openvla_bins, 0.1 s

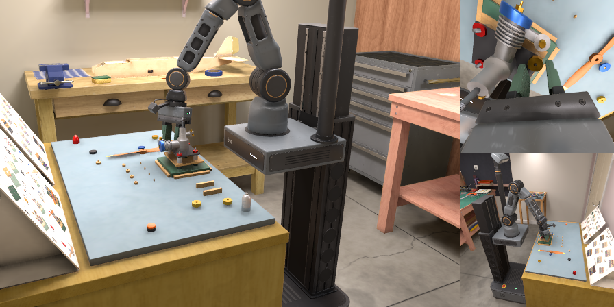R -186 -50 1435, -11 98 14, -91 -16 38, 31. Base. Camera 550, 2 -94 -34

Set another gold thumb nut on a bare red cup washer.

124 122 135 128 127 128 103 128 128 128
